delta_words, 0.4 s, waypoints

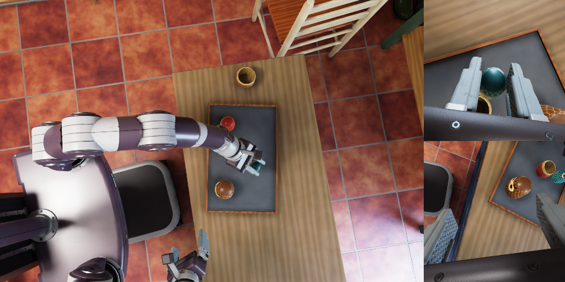R -55 1117 -166, 2 82 58, 77 -38 51, 94. L 161 1276 60, 60 73 -34, -50 1 -87, 32. Base. Camera 1416, 1 99 11, 100 -1 0

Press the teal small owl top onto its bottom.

R right 1 down 1 tipaway 0 L left 2 up 8 away 28 ccw 6 close 32 B500500500
